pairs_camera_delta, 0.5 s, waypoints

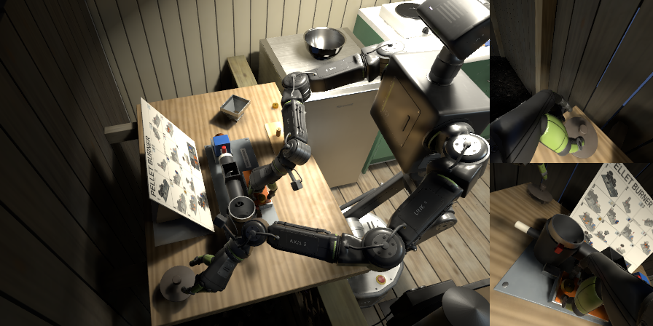R 56 114 1099, 2 64 77, -99 9 -5, 21, tips 15 21 124, 15 72 125, 6 43 74, -10 40 66, -21 39 60. L -147 301 869, -74 29 60, 20 -76 61, 35, tips 15 -12 124, 15 -81 125, 6 -44 74, -10 -40 66, -21 -39 60. Base. Camera 970, 0 -64 -77

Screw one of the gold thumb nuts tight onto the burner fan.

R: position x=-1 y=+3 z=-2 rotation rx=+0.1 ry=-0.9 rz=-1.3 grip=-6 thumb thumb_x=+0 thumb_y=+2 thumb_z=+0 index index_x=+0 index_y=-7 index_z=+0 middle middle_x=+0 middle_y=+1 middle_z=+0 ring ring_x=+0 ring_y=+0 ring_z=+0 little little_x=+0 little_y=+0 little_z=+0 | L: position x=+0 y=+0 z=+0 grip=-1 thumb thumb_x=+0 thumb_y=+0 thumb_z=+0 index index_x=+0 index_y=+0 index_z=+0 middle middle_x=+0 middle_y=+0 middle_z=+0 ring ring_x=+0 ring_y=+0 ring_z=+0 little little_x=+0 little_y=+0 little_z=+0 | base forward=+0 left=+0 turn_left=+0.0
